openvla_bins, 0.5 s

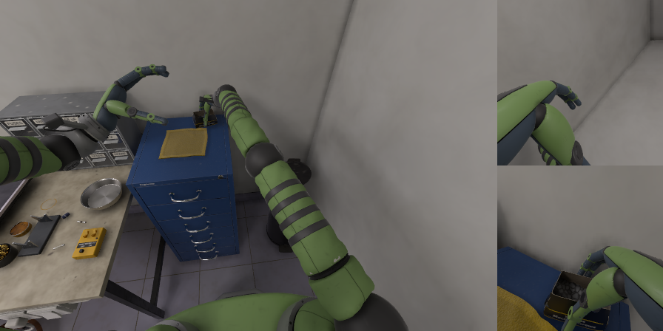R -215 -231 1002, -39 56 73, -29 -83 48, 79, tips 15 -3 145, 23 90 144, 6 91 144. L -200 -162 479, 99 -13 7, 15 94 -31, 118, tips 15 27 141, 23 -110 144, 6 -110 144. Camera 1449, 0 -68 -73

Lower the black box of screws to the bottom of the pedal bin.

128 128 128 128 128 128 119 129 147 130 128 114 126 128 119 127 128 128 128 128 128 128 255 128 128 128 128 128 128 128 128 128
